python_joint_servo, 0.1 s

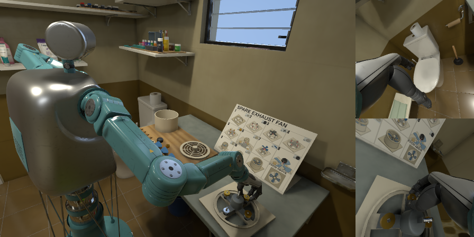R joints -19 71 15 90 45 -51 49, 404 -640 43, 0 0 -100, 74 -67 0, 15, tips 16 32 124, 24 62 125, 6 63 125. L joints 28 112 -45 136 45 -48 86, 365 446 157, 0 0 -100, -91 -42 0, 96, tips 15 12 123, 21 -106 124, 4 -106 125. Torso joints 316. Base. Camera -194 -767 627, 69 59 -42, 66 -75 4
right.servo_j([-0.325, 1.234, 0.266, 1.564, 0.780, -0.892, 0.858])
right.gripper.move(0.015)
right.move_thumb(0.016, 0.032, 0.124)
right.move_index(0.024, 0.062, 0.125)
right.move_middle(0.006, 0.063, 0.125)
left.servo_j([0.488, 1.952, -0.780, 2.376, 0.793, -0.844, 1.496])
left.gripper.move(0.096)
left.move_thumb(0.015, 0.012, 0.123)
left.move_index(0.021, -0.106, 0.124)
left.move_middle(0.004, -0.106, 0.125)
torso.move(0.316)
base.move(0.000, 0.000, 0.000)

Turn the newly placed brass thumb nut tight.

right.servo_j([-0.304, 1.231, 0.251, 1.564, 0.761, -0.911, 0.891])
right.gripper.move(0.000)
right.move_thumb(0.017, 0.049, 0.118)
right.move_index(0.022, 0.053, 0.122)
right.move_middle(0.006, 0.055, 0.122)
left.servo_j([0.488, 1.951, -0.779, 2.375, 0.794, -0.845, 1.495])
